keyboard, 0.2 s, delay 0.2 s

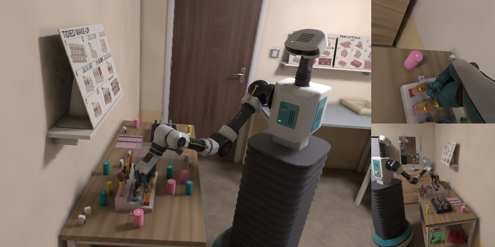R -106 653 870, -1 100 -1, -67 -1 -74, 0, tips 8 47 123, 18 46 123, 6 44 70, -10 41 63, -22 40 57. Base. Camera 751, 3 39 92, 100 -8 0

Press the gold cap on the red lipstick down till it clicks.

> f1 s1 thumb -1 -9 3 index -1 8 4 little 1 1 -1
